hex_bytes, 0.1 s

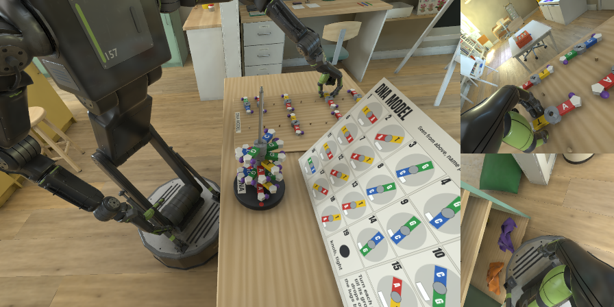R -328 762 421, 54 48 69, 12 77 -63, 96, tips 15 -12 123, 21 106 124, 4 106 125, -13 107 122, -28 104 102. L 366 483 787, 1 100 -8, -100 1 1, 29, tips 15 -25 124, 24 -69 126, 6 -68 125, -10 -40 66, -22 -39 60. Base. Camera 1307, -6 71 70, 100 8 0

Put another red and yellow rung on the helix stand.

800800800800800800000800800800800800800800800800800800800800800800800800800800800800CD48017E47F3800800800800800800800800800800800800800800800
